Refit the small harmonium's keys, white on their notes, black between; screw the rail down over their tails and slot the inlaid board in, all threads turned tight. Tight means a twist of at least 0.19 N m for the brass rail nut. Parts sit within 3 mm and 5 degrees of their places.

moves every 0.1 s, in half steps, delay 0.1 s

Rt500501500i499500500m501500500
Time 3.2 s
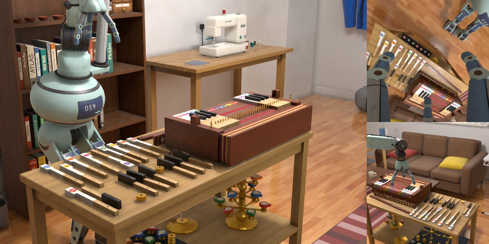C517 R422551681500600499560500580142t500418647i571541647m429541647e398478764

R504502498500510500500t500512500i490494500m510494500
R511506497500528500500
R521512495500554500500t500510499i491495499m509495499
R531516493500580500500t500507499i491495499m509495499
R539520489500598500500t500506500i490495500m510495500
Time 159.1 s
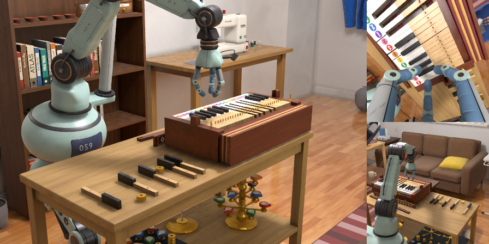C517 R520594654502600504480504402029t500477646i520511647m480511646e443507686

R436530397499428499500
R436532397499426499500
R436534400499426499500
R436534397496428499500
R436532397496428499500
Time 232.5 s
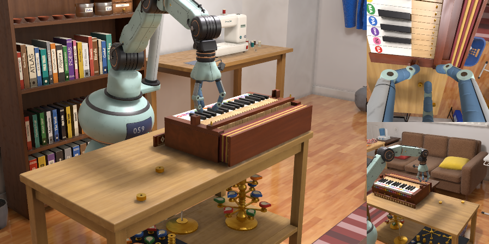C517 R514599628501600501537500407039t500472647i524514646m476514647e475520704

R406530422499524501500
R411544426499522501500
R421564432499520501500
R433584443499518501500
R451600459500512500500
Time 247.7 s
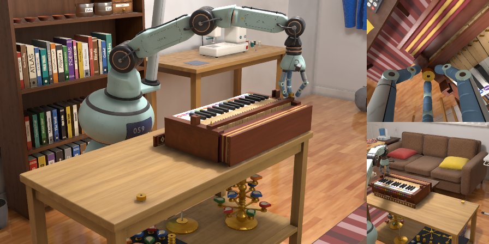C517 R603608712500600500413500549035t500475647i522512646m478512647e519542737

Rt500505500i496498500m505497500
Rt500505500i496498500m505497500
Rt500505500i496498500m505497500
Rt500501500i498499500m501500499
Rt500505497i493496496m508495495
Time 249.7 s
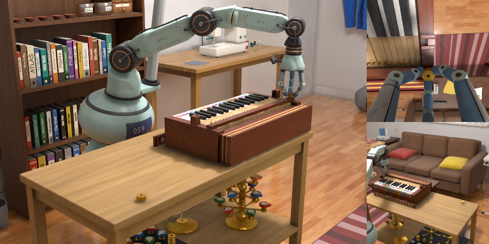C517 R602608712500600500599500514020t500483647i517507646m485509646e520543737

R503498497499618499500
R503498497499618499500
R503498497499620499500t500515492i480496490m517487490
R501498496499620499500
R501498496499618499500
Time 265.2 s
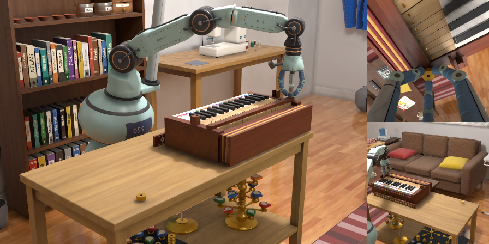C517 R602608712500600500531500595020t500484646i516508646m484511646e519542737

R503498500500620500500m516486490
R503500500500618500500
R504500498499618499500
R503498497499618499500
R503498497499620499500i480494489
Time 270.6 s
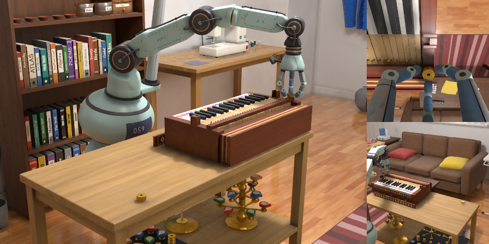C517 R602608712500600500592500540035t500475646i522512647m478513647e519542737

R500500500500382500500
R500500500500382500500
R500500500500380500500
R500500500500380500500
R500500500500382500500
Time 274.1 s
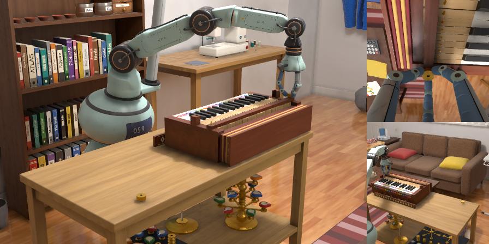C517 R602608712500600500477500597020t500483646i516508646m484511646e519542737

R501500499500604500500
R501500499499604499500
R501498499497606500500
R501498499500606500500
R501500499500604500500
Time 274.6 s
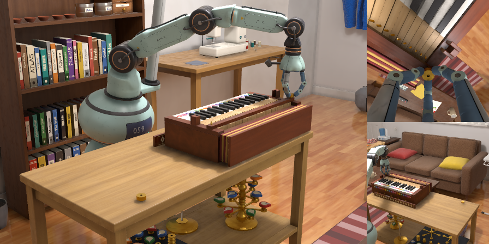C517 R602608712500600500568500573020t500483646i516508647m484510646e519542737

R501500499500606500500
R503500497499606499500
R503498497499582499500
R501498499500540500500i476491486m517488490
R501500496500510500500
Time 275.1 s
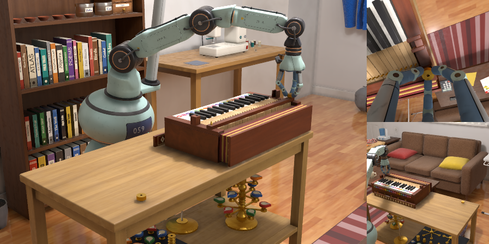C517 R602608712500600500599500487020t500482646i516507646m484509646e519542737

hold
hold
R501498496500540500500
R501498496500580500500
R501500496499596499500
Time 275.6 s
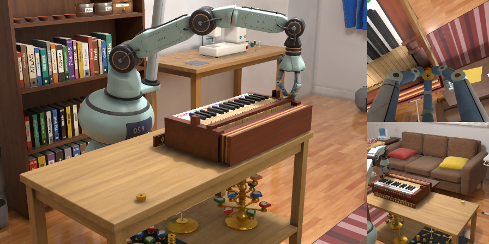C517 R602608712500600501594500466020t500482646i516508646m484509646e519542737

R501500496497590500500
R501498496500558500500
R501498496500522500500
hold
hold
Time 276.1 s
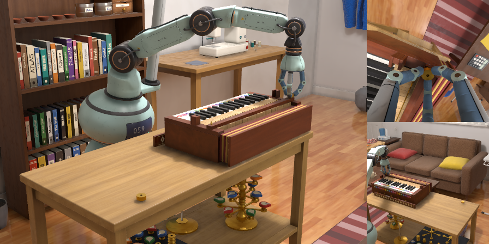C517 R602608712500600500564500423020t500482646i516508646m484509646e519542737

R500498497499540499500
R500498497499580499500
R501498496500596500500
R501498496500592500500
R498498496500558500500t501517491i475494486m516485489
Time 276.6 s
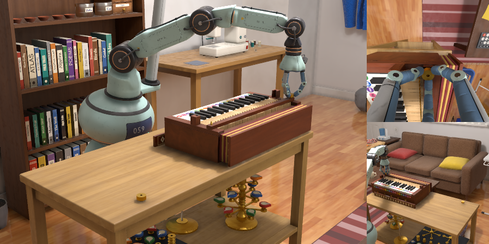C517 R603608712500600500522500402020t500482646i516506646m485511646e519542737

R498498496t501517491i476498487m515482489
Rt501517491i475499487m513481489
hold
R498498496497508500500t501520490i471498484m517478486
R497498497497546500500t501525485i465494477m523474479
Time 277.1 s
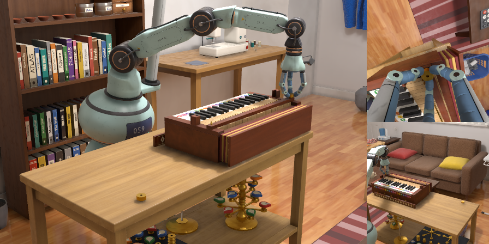C517 R603608712500600501497501400019t500483646i516503645m486512646e520542737

R497498497500580500500t501526484i464494476m524474478
R497498497500562500500t501526485m524473478
Rt501525485i464496476m523472478
Rt501525485m523470478
R497498497500502500500t501525485i463498476
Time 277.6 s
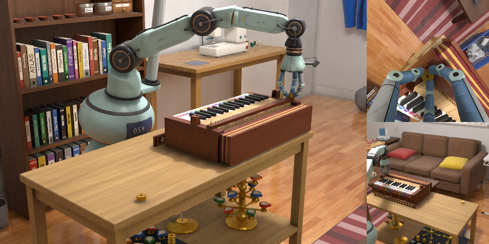C517 R603608712500600500457500410018t500483645i515502645m487513646e520542737

Rt501525485m522469477
R497498497500508500500t501525485i463499476m522468477
R497498497500540500500t501525485
R497498497500568500500t501525485i462500476m521467477
R497498497500552500500t502526485
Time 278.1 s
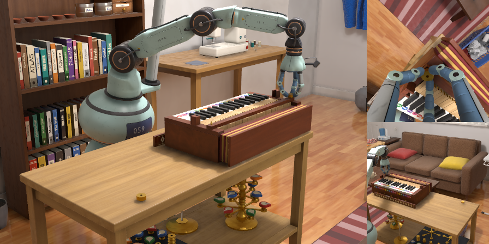C517 R603608712500600500446500416018t500483646i515502645m486513646e520543737

Rt502526485i462502476m521466476
Rt502526484
Rt502526484i462503476m520464475
R496498499497506500500t502526484i462504476
R497498500497522500500t502525484
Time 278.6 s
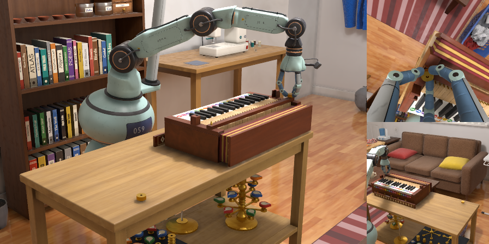C517 R603608712500600500428500430018t500483646i514502645m486513646e519542737

R497498500500536500500t502526485i462505477m520464475
R496496499500528500500t502525485
R496496499500512500500t502525485
Rt502525485
Rt502525485
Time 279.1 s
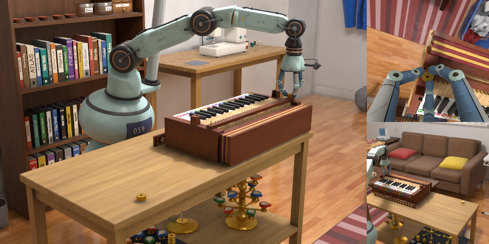C517 R603608712500600500418500443018t500483645i515502645m486513646e519542737

Rt502520489i469503483m518470481
Rt501507497i489500496m508491496
Rt500499500i501501500m499500500
R497498500t500497500i502502500m497501500
Rt500496500i503504500m494501500
Rt500492500i508509500m490501500
Rt500492500i509511500m493500500
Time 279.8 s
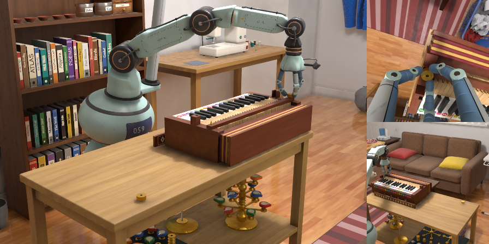C517 R602608712500600500417500444027t500478646i519503645m483515646e519542737

Rt500496500i505510501
Ri501505501
Ri498502501m499499501
hold
hold
hold
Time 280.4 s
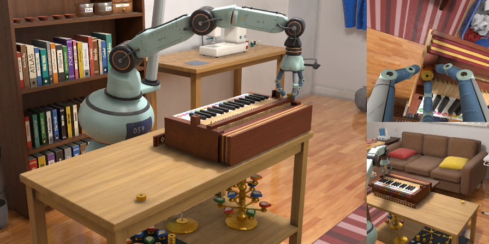C517 R602608712500600500417500444039t500473646i524514647m476514647e519542737

R499476499
R494454492500502500500
R468444466500512500500
R440448438500524500500
R419464417500532500500
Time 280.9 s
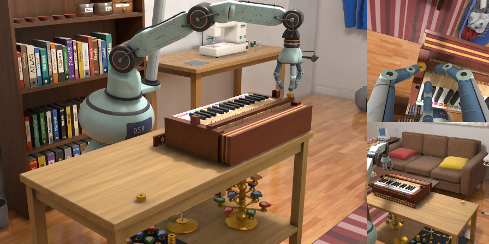C517 R598599707500600500414500449039t500473646i524513647m476514647e517538736

R408486408500536500500
R407498403500538500500
R407498403500538500500
R405498402500538503500
R407498406500536503500
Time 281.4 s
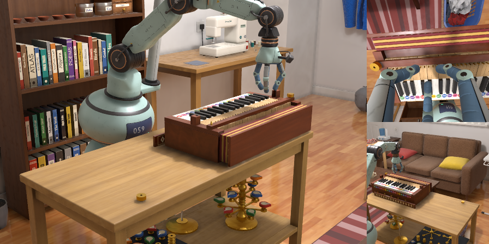C517 R573596681501600500402501482039t500473646i524513647m476514647e500521727

R405500405499536501500
R407500403499538501500
R407500403500538500500
R408500405500538500500
R407498403499536501500
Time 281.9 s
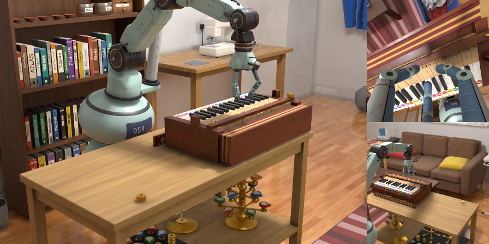C517 R547596656501600501401501517039t500473646i524513647m476514647e488517717

R407500403499536501500
R411502407499536501500
R416502414499534501500
R437510436499526501500
R459516458500516500500
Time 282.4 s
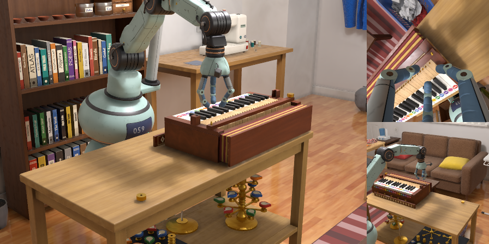C517 R522596631500600500412500548039t500473646i524514647m476514647e479521706

R482512481500508500500
hold
R500500500
hold
hold
B500498500
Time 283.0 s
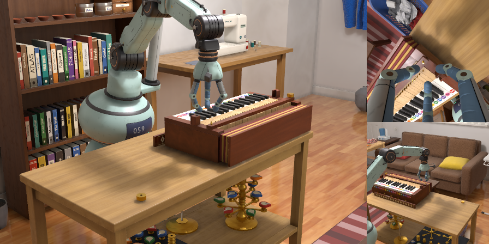C517 R519598627500600500415500553039t500473646i524513647m476514647e477523703

B500494500
B500490500
B500486500
B500483500
B500480500
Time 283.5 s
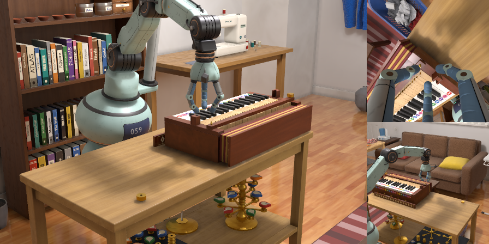C517 R515598624500600500415500553039t500473646i524513647m476514647e475523700

B500476500
B500473499
B500470499
B500468500
B500466500
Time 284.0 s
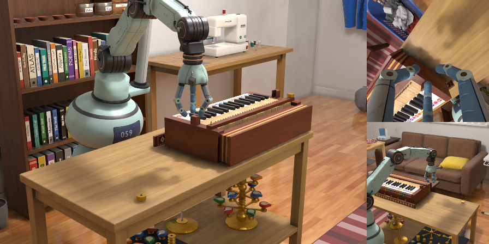C517 R505598613500600500415500553039t500473646i524513647m476514647e465523690

B501465500
B501463499
B500462499
B500462500
B500462500
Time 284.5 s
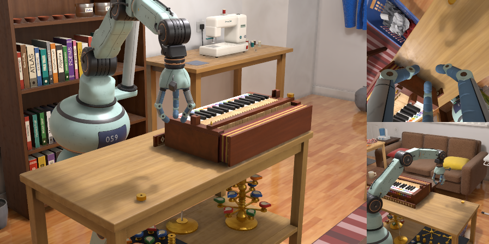C517 R492598598500600500415500553039t500473646i524513647m476514647e452523675

B500462500
B500463499
B500464500
B500465500
B500468500
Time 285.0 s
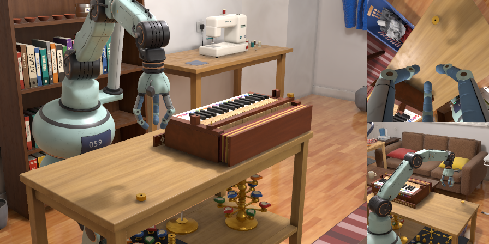C517 R478598584500600500415500553039t500473646i524513647m476514647e438523660

B500470499
B500473499
B500475500
B500479500
B500482500
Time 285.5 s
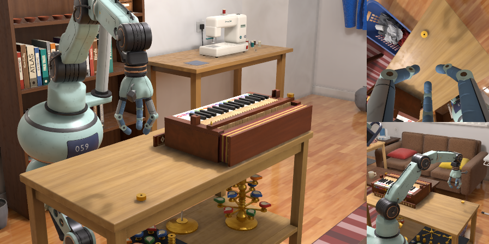C517 R467598572500600500415500553039t500473646i524513647m476514647e427523649

B501486500
B501490500
B500494500
hold
hold
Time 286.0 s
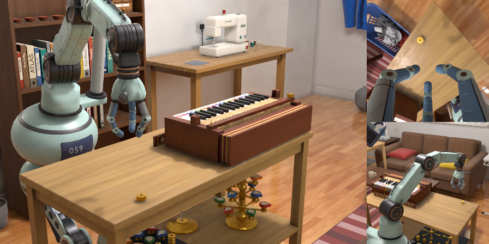C517 R463598568500600500415500553039t500473646i524513647m476514647e423523644

hold
hold
hold
R500484500500496500500
R503476497500486500500
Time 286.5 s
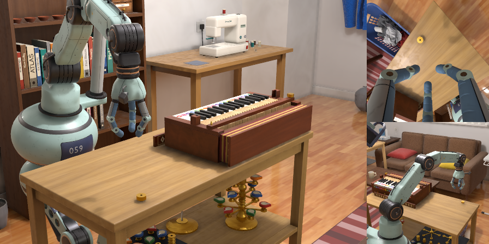C517 R463598568500600500415500553039t500473646i524514647m476514647e423523644

R506498487500458500500
R510534480500428500500
R513556474500408500500
R513562474500404500500
R513566477501402499500
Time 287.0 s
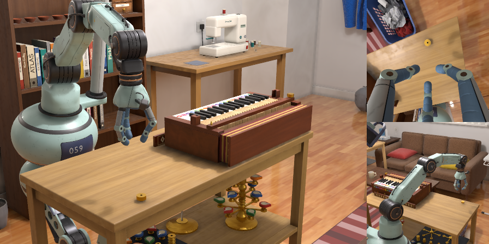C517 R466605563500600500401500489039t500473646i524514647m476514647e425531638

R514566475501402499500
R514566472499400499500
R513566474499400499500
R513566477499406499500
R511564478500414500500
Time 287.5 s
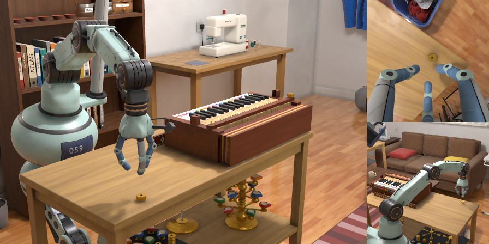C517 R469621556500600500442500419039t500473646i524514647m476514647e428543632

R508556483500436500500
R505544488500462500500
R503524497499484499500
hold
hold
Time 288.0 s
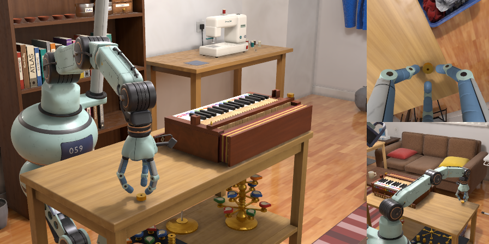C517 R471633553500600500480500402039t500473646i524514647m476514647e430554629

hold
R501510499503486500500
R501522499503474500500
R501530499500480500500
R501528501
